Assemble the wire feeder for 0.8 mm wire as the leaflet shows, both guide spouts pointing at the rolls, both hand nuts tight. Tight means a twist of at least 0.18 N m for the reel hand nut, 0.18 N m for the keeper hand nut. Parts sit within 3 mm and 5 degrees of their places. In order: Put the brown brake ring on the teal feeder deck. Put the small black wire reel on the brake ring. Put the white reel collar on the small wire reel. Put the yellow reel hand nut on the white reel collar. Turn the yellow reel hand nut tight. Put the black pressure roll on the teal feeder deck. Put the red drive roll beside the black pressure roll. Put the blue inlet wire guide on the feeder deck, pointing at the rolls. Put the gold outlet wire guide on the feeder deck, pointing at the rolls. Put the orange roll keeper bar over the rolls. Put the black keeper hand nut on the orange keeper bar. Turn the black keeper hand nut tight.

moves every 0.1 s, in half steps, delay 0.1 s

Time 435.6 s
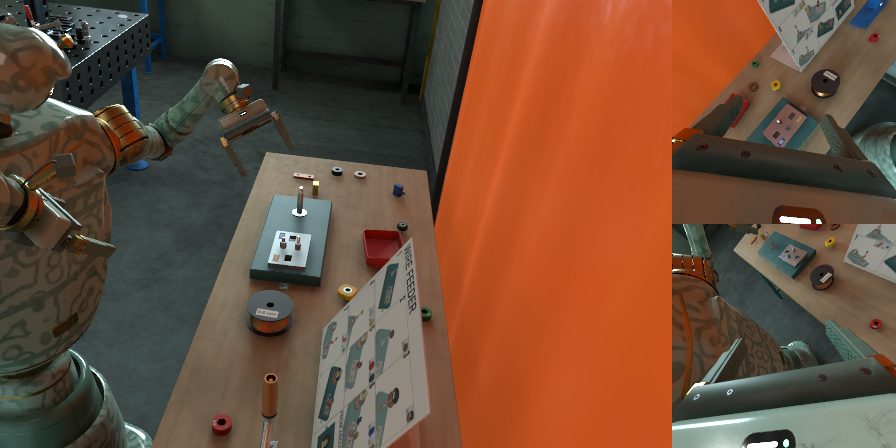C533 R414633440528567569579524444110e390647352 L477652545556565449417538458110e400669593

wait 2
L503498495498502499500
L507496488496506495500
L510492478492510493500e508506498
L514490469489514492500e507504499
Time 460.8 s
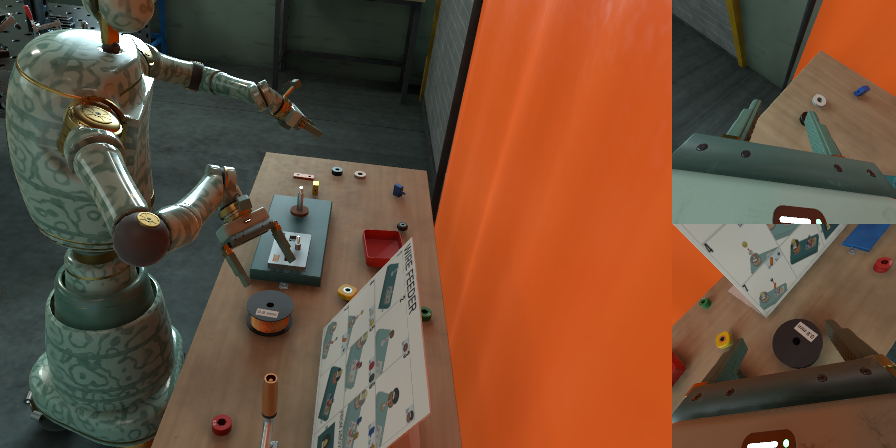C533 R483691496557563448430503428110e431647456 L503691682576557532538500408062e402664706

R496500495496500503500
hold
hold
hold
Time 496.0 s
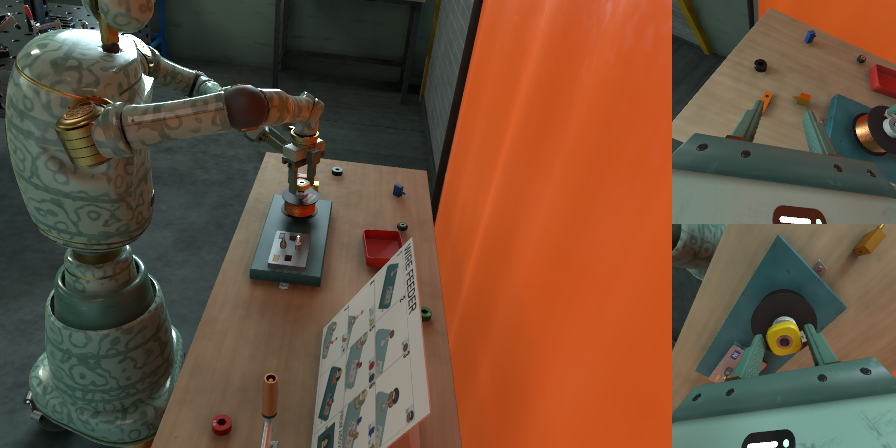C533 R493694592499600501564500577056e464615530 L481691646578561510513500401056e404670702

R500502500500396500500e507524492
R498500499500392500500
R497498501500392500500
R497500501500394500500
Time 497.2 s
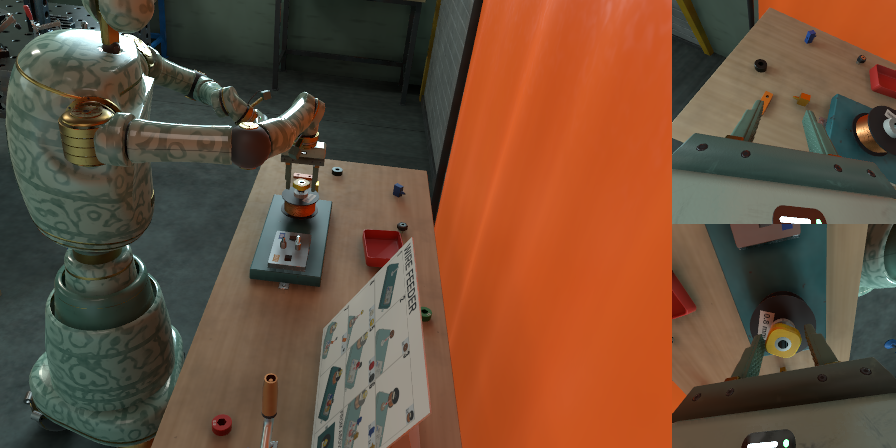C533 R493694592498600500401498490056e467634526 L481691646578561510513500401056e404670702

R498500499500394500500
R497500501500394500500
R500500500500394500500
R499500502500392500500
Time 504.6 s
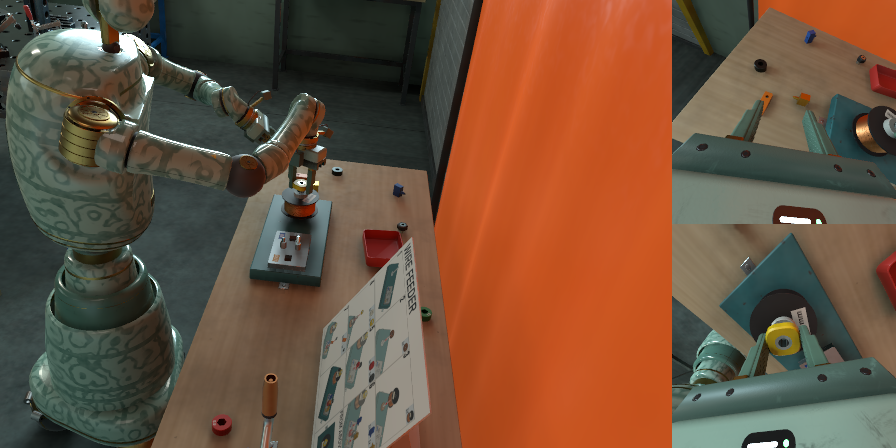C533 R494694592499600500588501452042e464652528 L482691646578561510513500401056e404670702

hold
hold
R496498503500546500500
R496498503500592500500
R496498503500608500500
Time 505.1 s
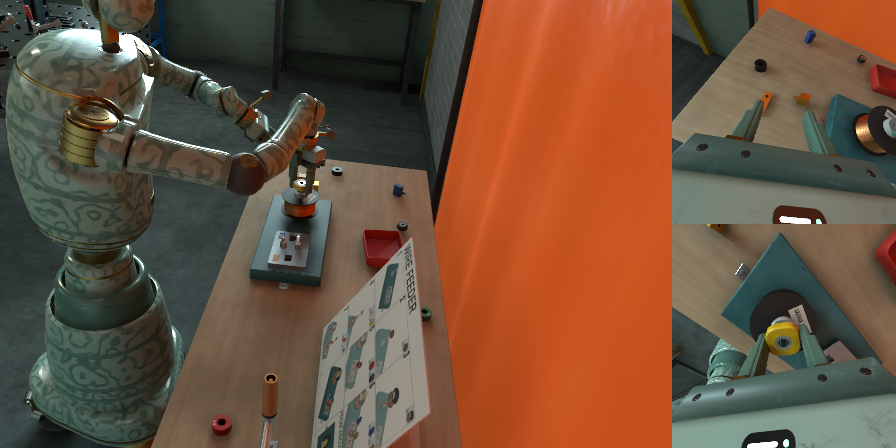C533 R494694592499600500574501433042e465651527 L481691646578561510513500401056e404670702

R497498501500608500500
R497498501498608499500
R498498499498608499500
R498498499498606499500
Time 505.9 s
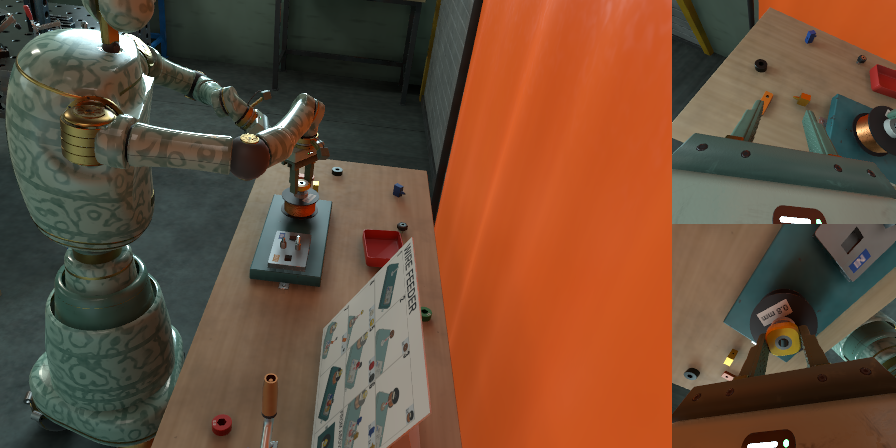C533 R493695593498600501428500430042e467640525 L481691646578561510513500401056e404670702

R498498495498606499500
R498498495498608499500
R498498495497608501500
R497496494497606501500
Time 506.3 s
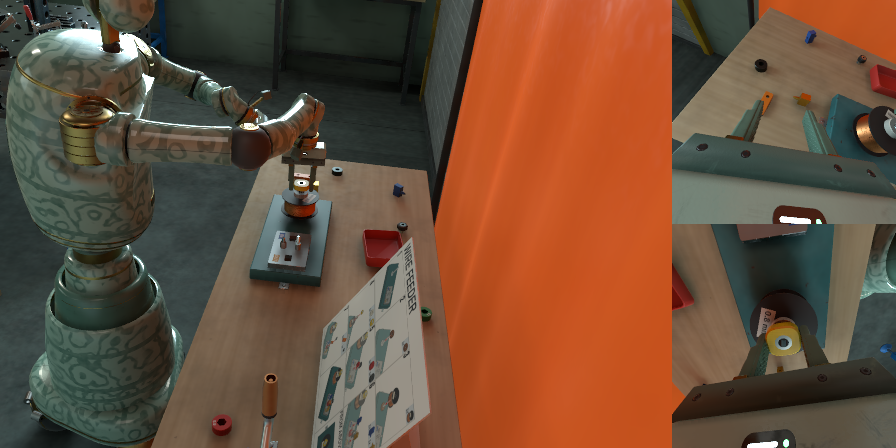C533 R494695593499600501400499505042e467634526 L481691646578561510513500401056e404670702

R497496494498606499500
R497496494498608499500
R497496494498606499500
R497496494498606499500
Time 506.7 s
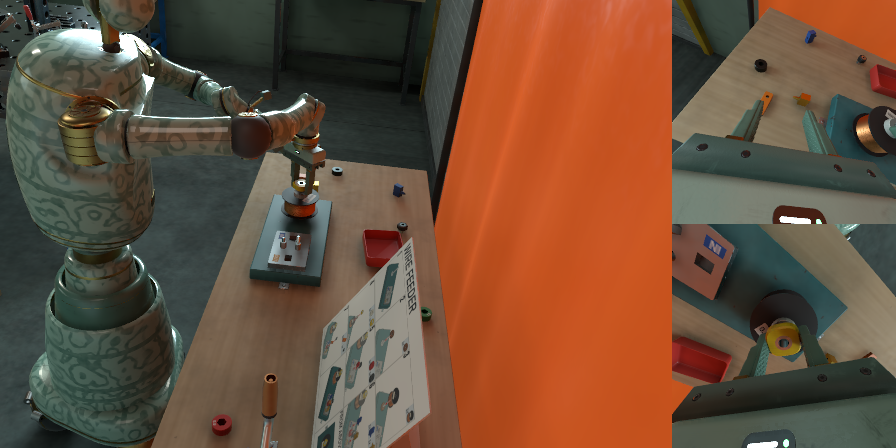C533 R494695593499600501435498576042e467628527 L482691646578561510513500401056e404670702

R496496495498608499500e495462509
R496496495498606499500
R496496495498606499500
R496494495498606499500
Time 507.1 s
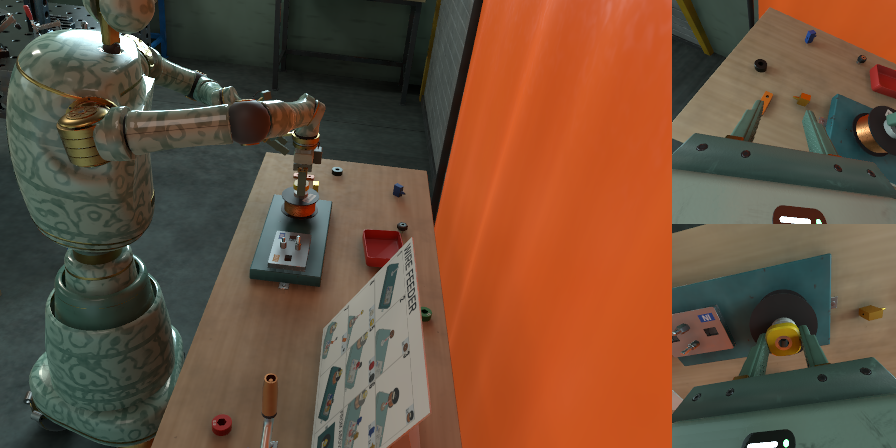C533 R494695593498600501511499599042e466621528 L482691646578561510513500401056e404670702

R497494496498600499514
R497494496498562499500
R496494498498514499500
R498500499500458500500
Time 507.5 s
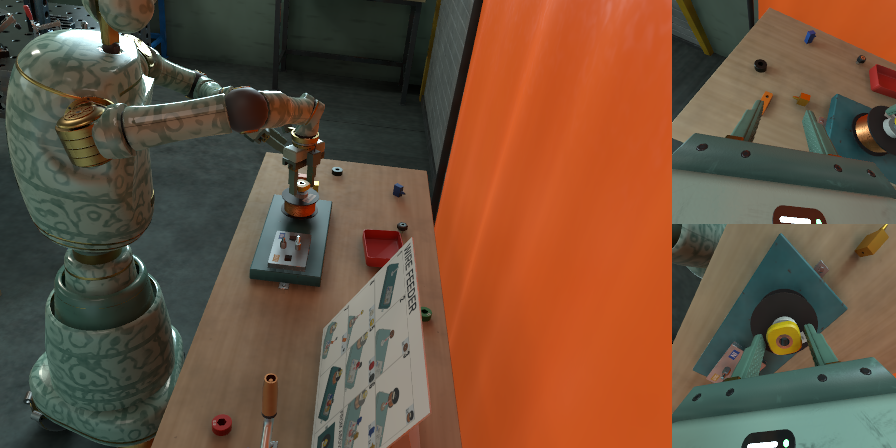C533 R493694592499600501564500577056e465616530 L481691646579561510513500401056e404670702

R500500500500414500500
R498500499499398502500e505524491
R497500501499394502500
R497500501500394500500
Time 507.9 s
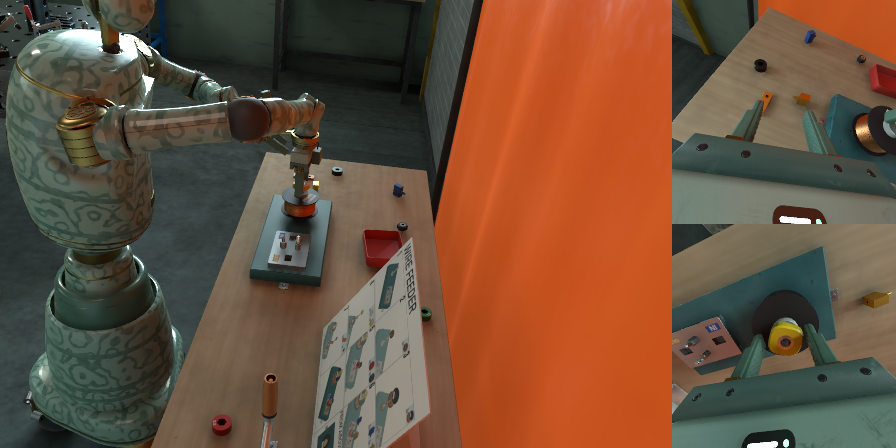C533 R493694592498600501506500600056e465620528 L481691646578561510513500401056e404670702

R498500499500394500500
R500500500500396500500
R500500500500396500500
R497500501500394500500
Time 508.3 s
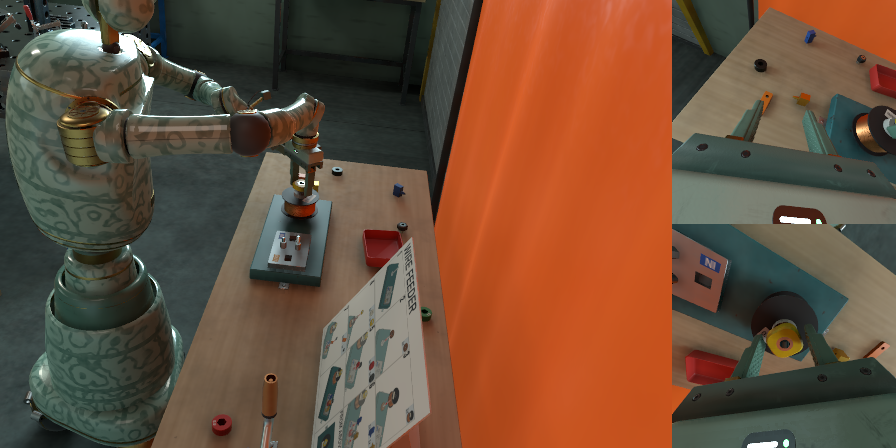C533 R493694592498600501432498573056e467627527 L481691646578561510513500401056e404670702

R497500501500394500500
R498500499500394500500
R498500499500394500500
R497500501500394500500
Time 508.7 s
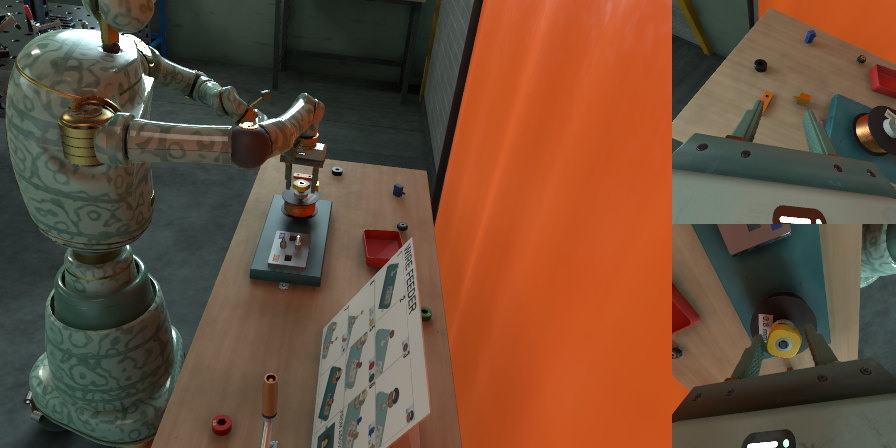C533 R493695592499600501400499501056e467633525 L481691646578561510513500401056e404670702

R497498501500394500500
R498498499500394500500
R498500499500396500500
R498500499500396500500
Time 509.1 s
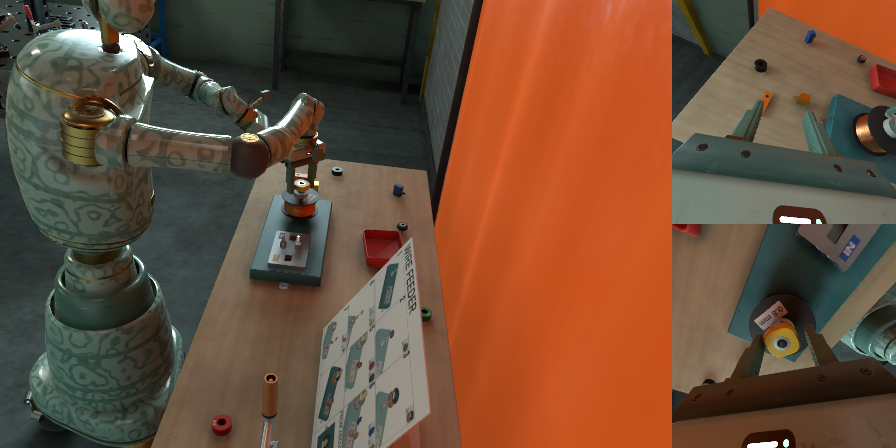C533 R493694592499600501430500428056e467639525 L481691646578561510513500401056e404670702

R497500501500394500500
R497500501500394500500
R497500501499394502500
R500498500499394502500
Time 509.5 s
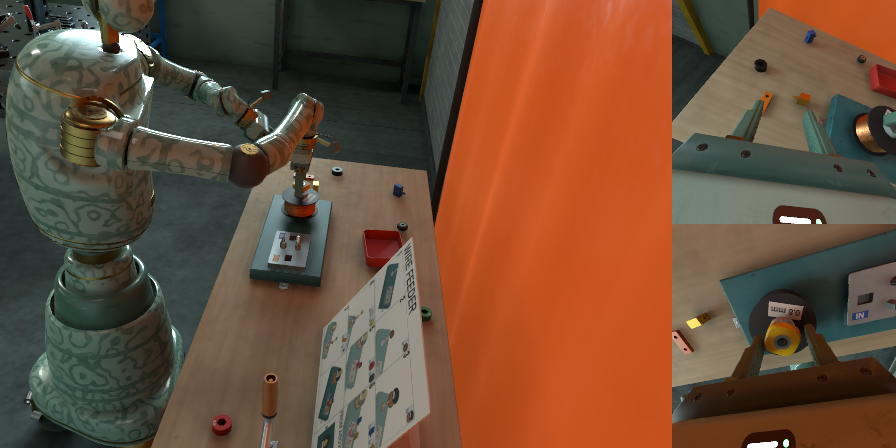C533 R493694592499600500503500400056e466645526 L481691646578561510513500401056e404670702

R500500500502394501500
R498500499502394501500
R498498499500402500460
R499498502500440500460
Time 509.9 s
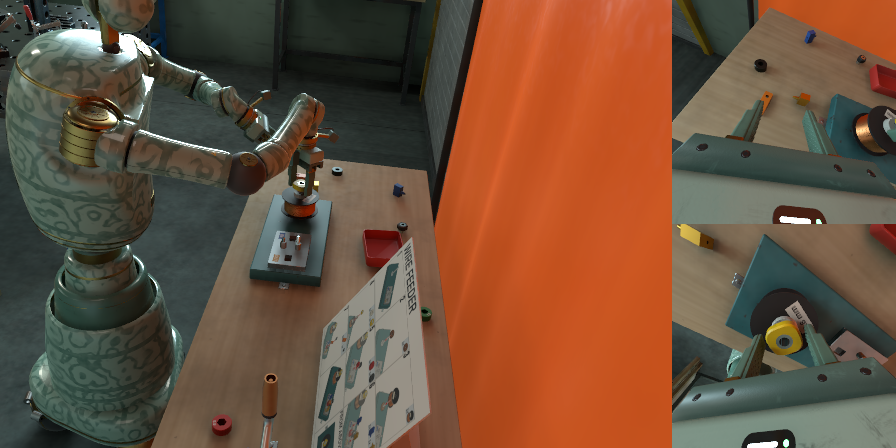C533 R493694592498600500574501433053e465650527 L481691646578561510513500401056e404670702

R496500503502478501460
R496500503502496501490
R496500503502500501490
R496500503502502501490
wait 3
R495500504502546501500
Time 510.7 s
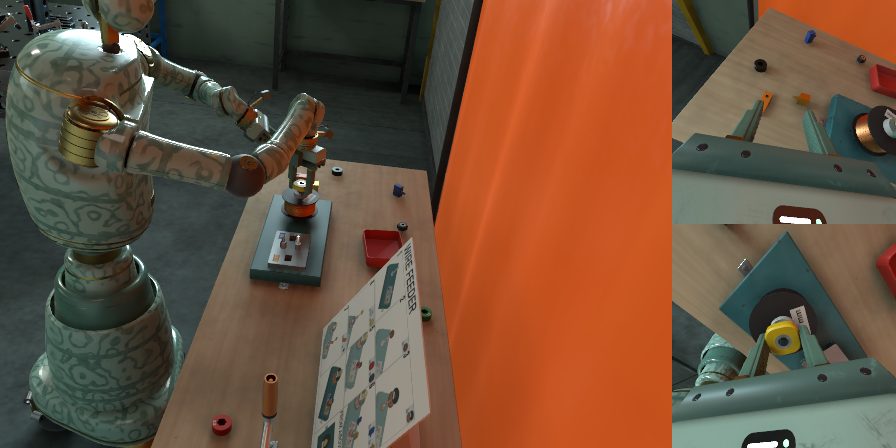C533 R494694592499600500585501448042e464652528 L481691646578561510513500401056e404670702

R495500504500592500500
R498500504500608500500
R499500502501610498500
R499500502501610498500
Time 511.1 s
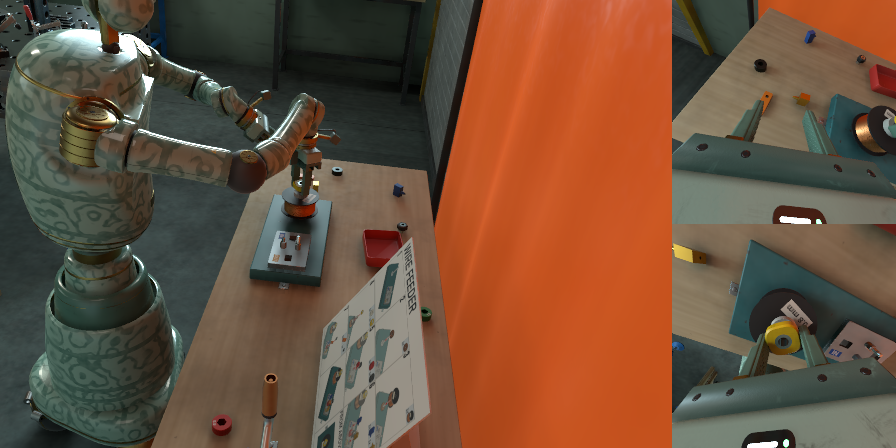C533 R493695592498600500547501412042e465648527 L481691646578561510513500401056e404670702

R500500500499608497500
R501498498499608497500
R501498498499608497500
R502498496499606497500
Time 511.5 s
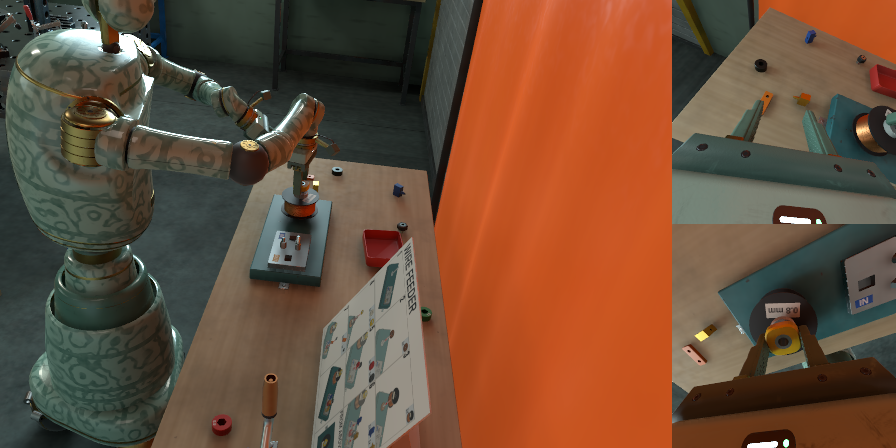C533 R493695593498600501466500406042e466643526 L481691646578561510513500401056e404670702

R500498496498606499500
R501498494498608499500
R499498493498608499500
R499498493496606498500
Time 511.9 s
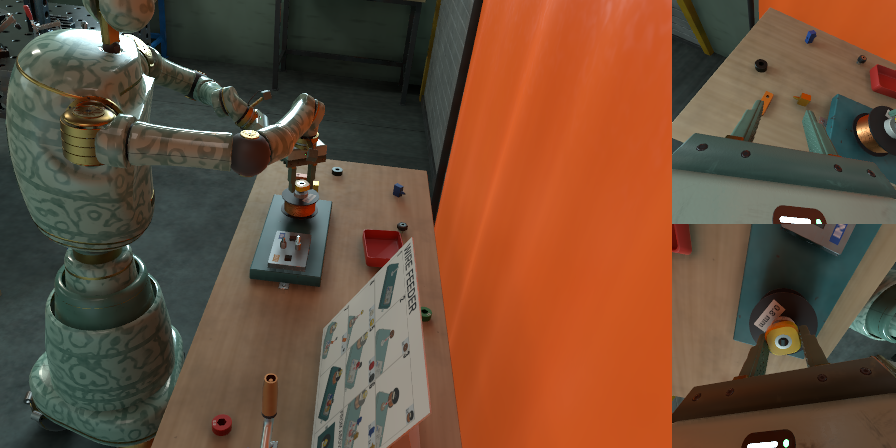C533 R493695593498600501408499460042e467637526 L481691646578561510513500401056e404670703

R498498492496606498500
R498498492496608498500
R496498491496608498500
R496498491496606498500
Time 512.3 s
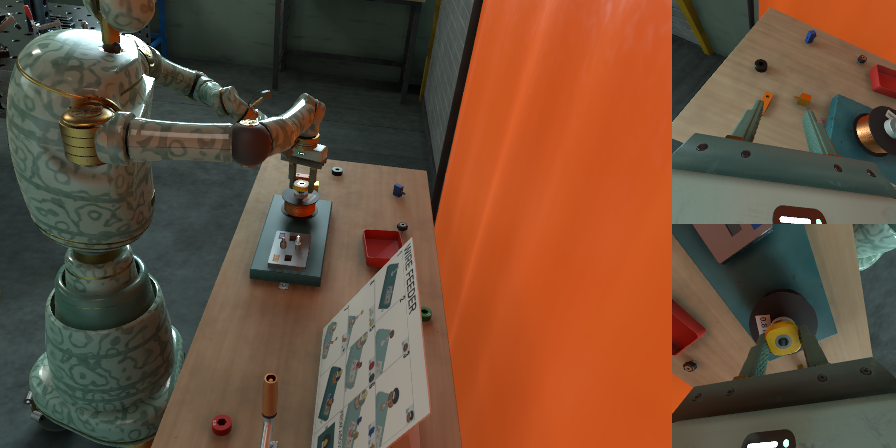C533 R494695593498600502408498540042e467631526 L482691646578561510513500401056e404670702

R495498493497606501500
R495496493497606501500e495462509
R493496492497608501500e496462512
R492496493497608501500e494464511
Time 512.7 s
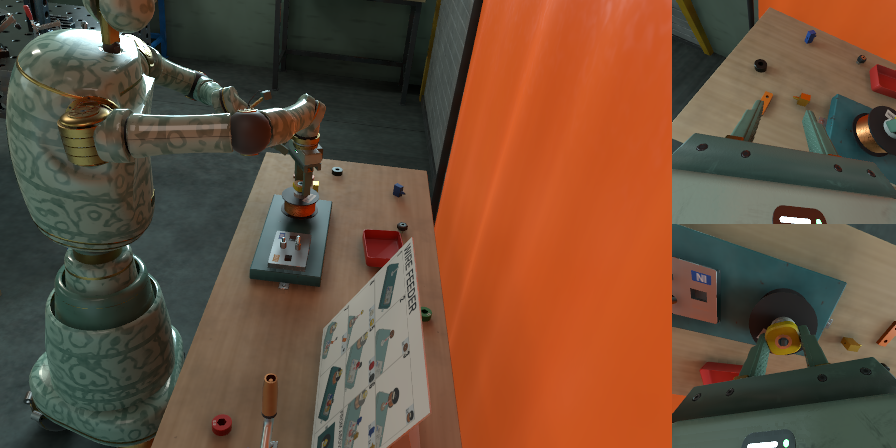C533 R494695593499600502466498594042e466625527 L482691646578561510513500401056e404670702

R494496494497606501500e492462514
R493496496497604501500e491466516
R493496496497598501514e492472514
R495496497497562501500e494482511
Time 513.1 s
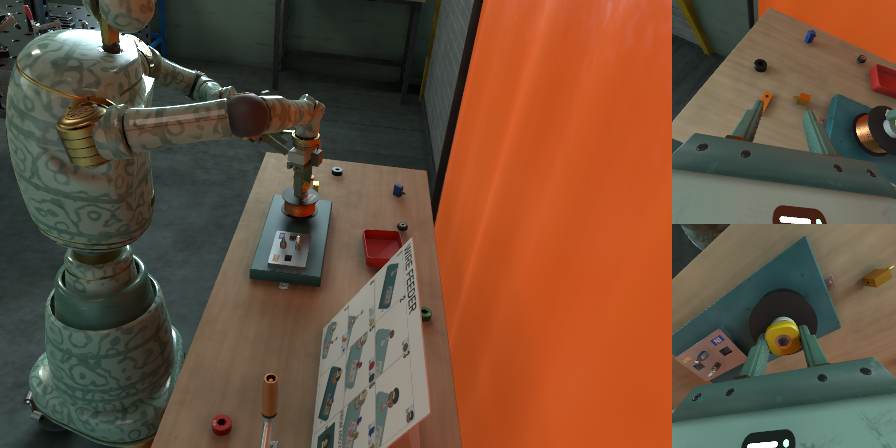C533 R494695592499600501545499589042e465618529 L482691646578561510513500401056e404670702

R496494500499516502500
R498498499499462502500
R498500499500420500500
R498500499500404500500
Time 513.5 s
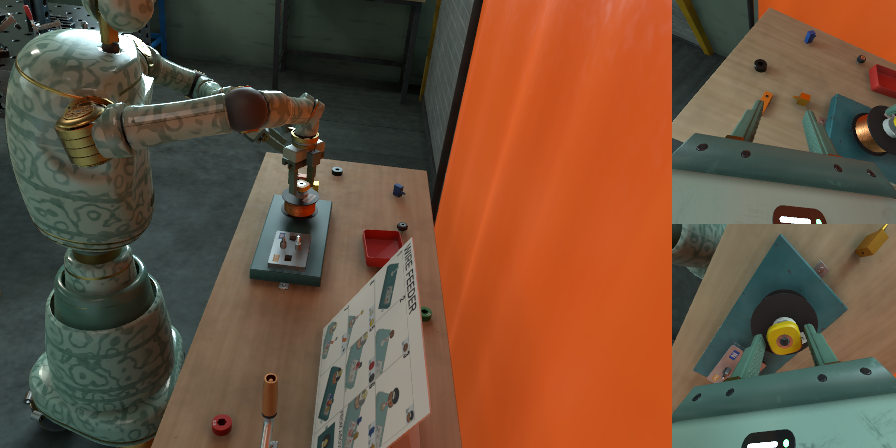C533 R493695592498600501558500581056e465617530 L481691646578561510513500401056e404670702

R498500499498402499500
R498500499500402500500
R497500501499402502500
R497500501499402502500
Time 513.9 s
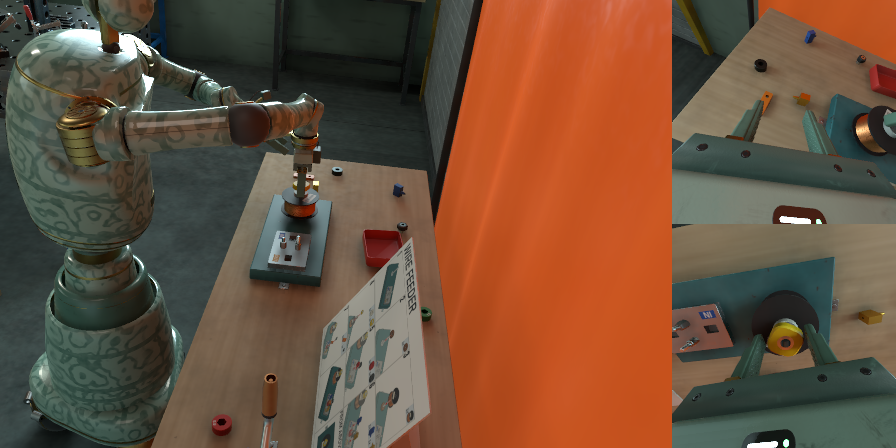C533 R493695592499600501488499599056e466623527 L481691646578561510513500401056e404670702

R499500502500402500500e502520496
R500500500500402500500
R498500499500402500500
R498500499500402500500
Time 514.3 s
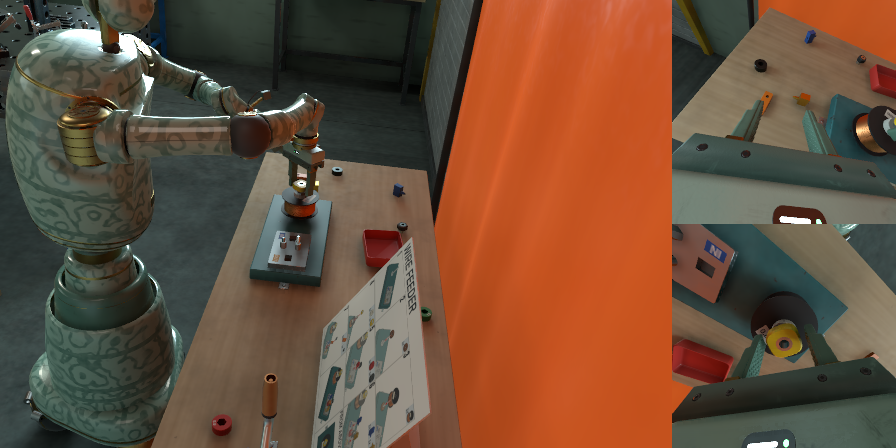C533 R493695592498600500423499564056e467628526 L481691646578561510513500401056e404670702

R497498501500402500500
R497500501500402500500
R498500499500402500500
R498500499500402500500
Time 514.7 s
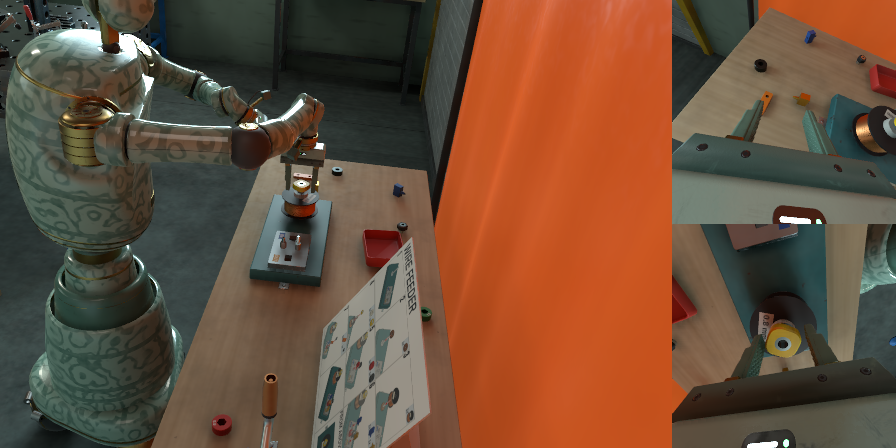C533 R493695592499600501400499494056e467634525 L481691646578561510513500401056e404670702

R498500499499402502500
R498500499500402500500
R497498501500408500460
R498498499500444500460
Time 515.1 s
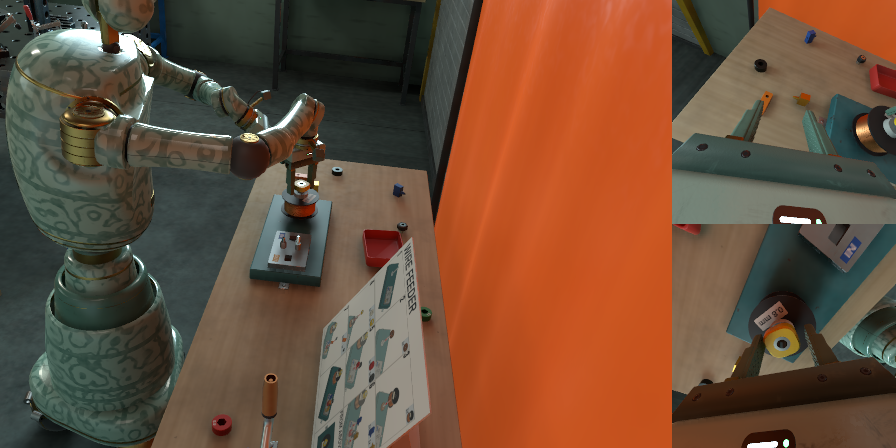C533 R493695592499600501431499427056e467640525 L481691646578561510513500401056e404670702

R498498499500480500460
R497498496500496500490
R496498498500500500490
R496498498500502500490
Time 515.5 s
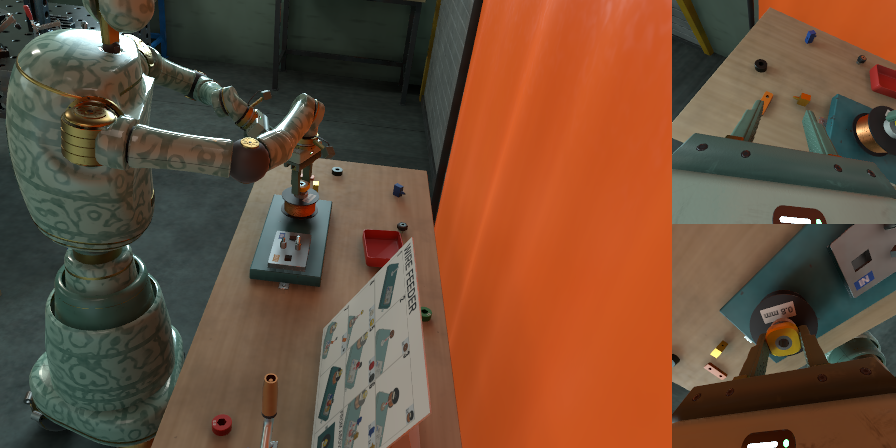C533 R494695593499600500453500412042e466642526 L481691646578561510513500401056e404670702

hold
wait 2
R497498496500546500500
R497498496500588500500
R497498496500602500500
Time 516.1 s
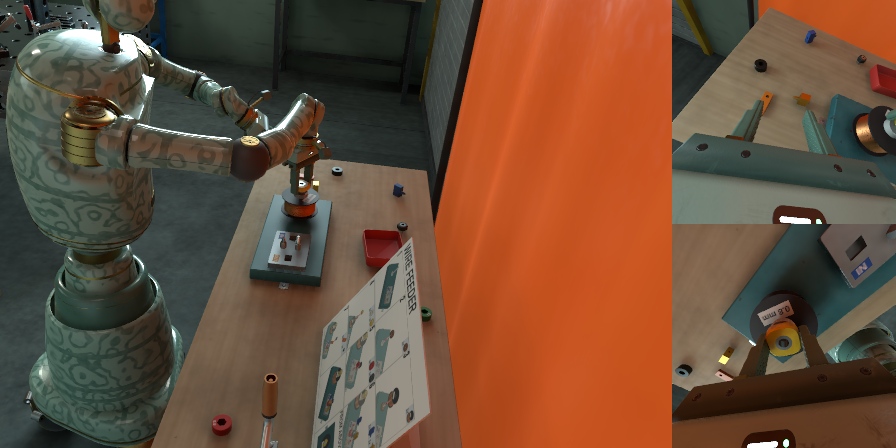C533 R494695593499600501434499425042e466641526 L481691646578561510513500401056e404670702

R497498496498606499500
R496498495498606499500
R497498494498606499500
R497498494498606499500
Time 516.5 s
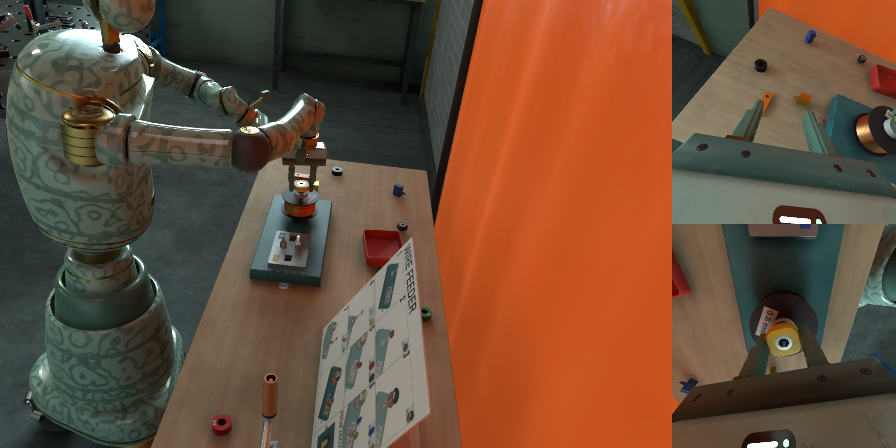C533 R494695593498600501400498493042e467636526 L482691646578561510513500401056e404670702

R497498494498606499500
R497498494498606499500
R497498494498604499500
R497498494498604499500e497462505
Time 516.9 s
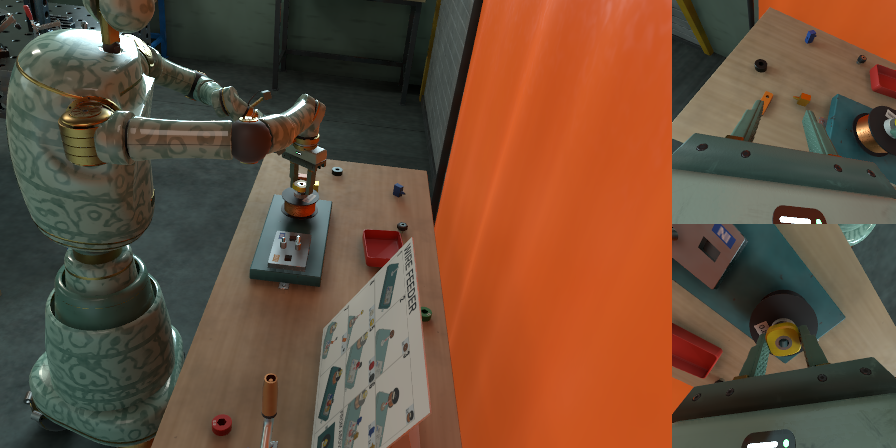C533 R494695593498600501424498565042e467630526 L482691646578561510513500401056e404670702

R497496494498604499500
R497496494498594499500
R496496495498582499500
R496496495498578499500
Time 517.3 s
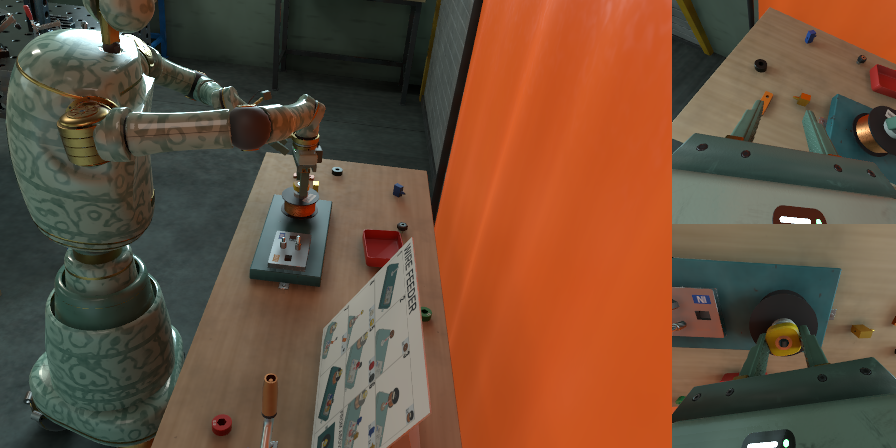C533 R494695593499600502484498599042e466624527 L482691646578561510513500401056e404670702

R496496495498580499500
R500496496498582499460
R503496495500578500490
R504496493500550500490
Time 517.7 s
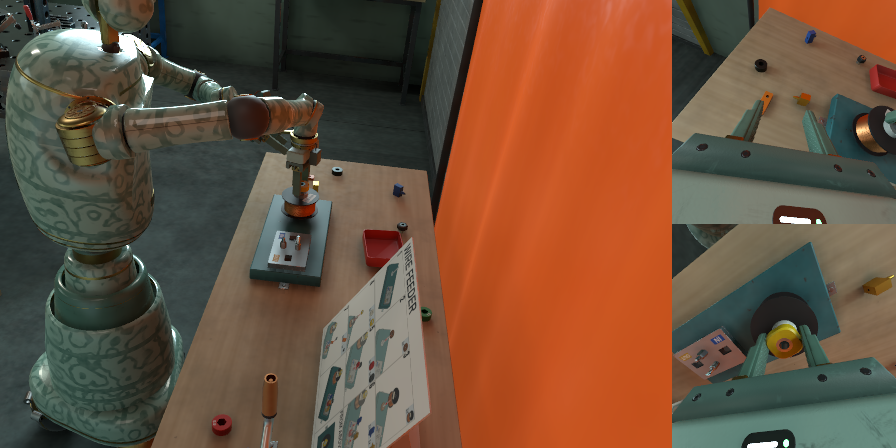C533 R493695593499600501538500592043e465619529 L481691646578561510513500401056e404670702

R501496494498520499490
R500498496498510499490
R500498496500508500490
hold
hold
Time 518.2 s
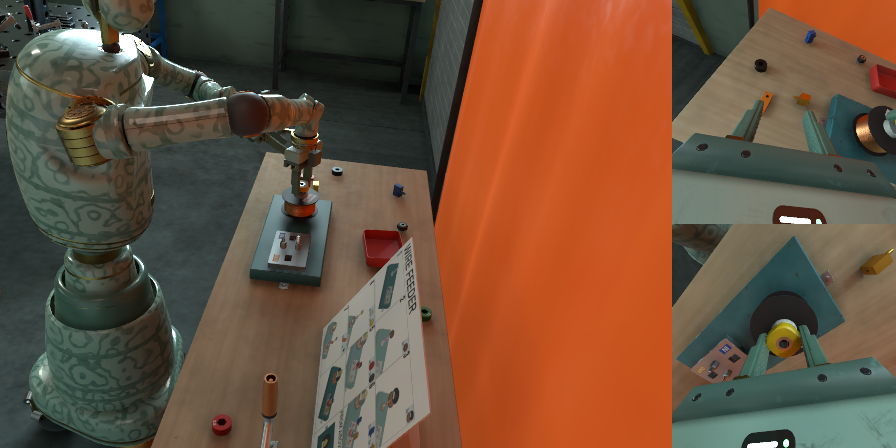C533 R493695593498600501550500587042e465618530 L481691646578561510513500401056e404670702

hold
hold
R500498496498506499514
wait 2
R499498497500504500500
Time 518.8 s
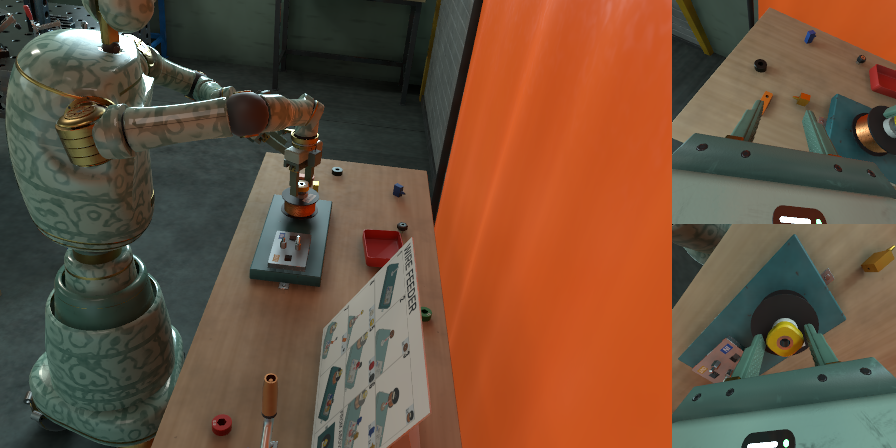C533 R493695592499600500551500586056e465618530 L481691646578561510513500401056e404670702

R500484500
R500462500
R500438491500492500500
R501420478501474503500
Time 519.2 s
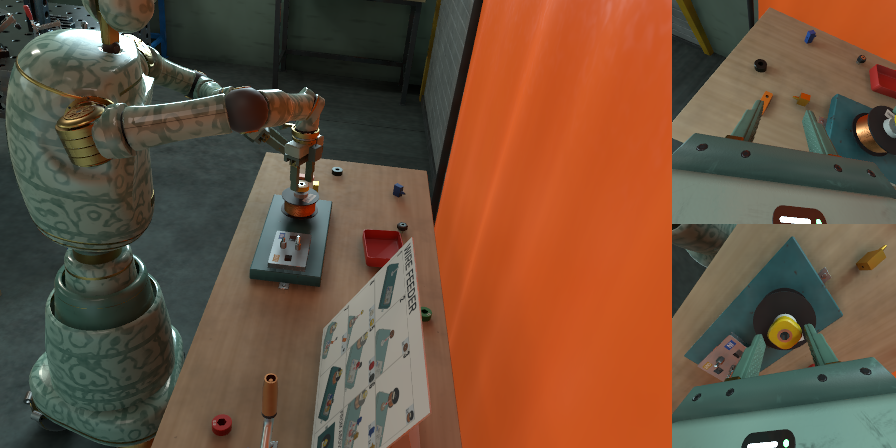C533 R493689592499600500551500586056e465615529 L481691646578561510513500401056e404670702

R502426462501454503500
R504454450500436504500
R505480444500426504500
R506498442498424504500
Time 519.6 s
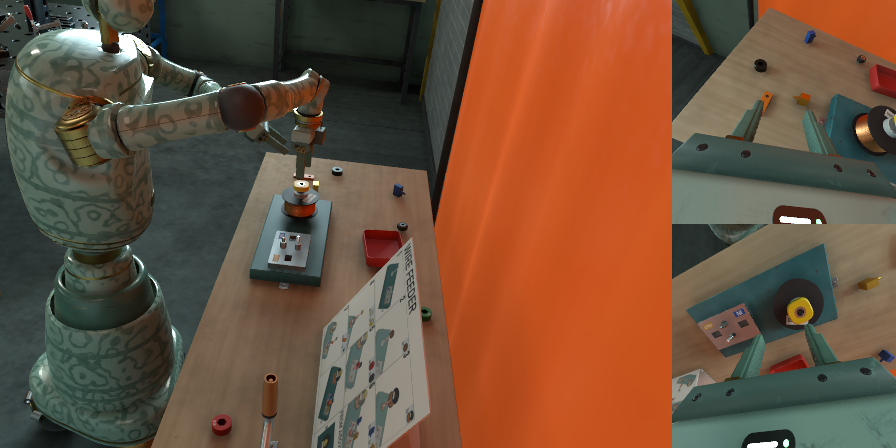C533 R494676583497600501514500599056e464611521 L481691646578561510513500401056e404670702

R505508441497424505500
R504514443497424505500
R505516444498424504500
R506516442496424503500
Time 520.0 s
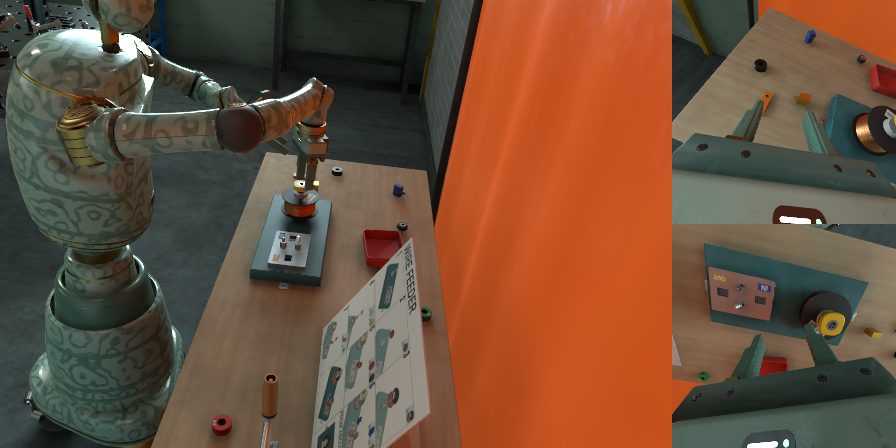C533 R496678570495600498457500590056e464617509 L481691646578561510513500401056e404670702

R505516441495426504500
R506516442495426504500
R506514442494424503500
R507514440492424502500
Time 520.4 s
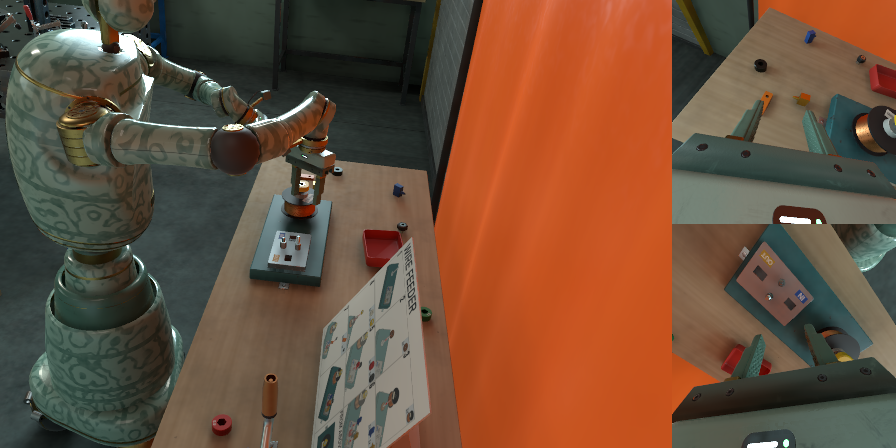C533 R497682557496600493415500552056e464624500 L481691646578561510513500401056e404670702

R507514440489426503500
R507514440485426503500
R509514441479426500500
R511514442476428498500
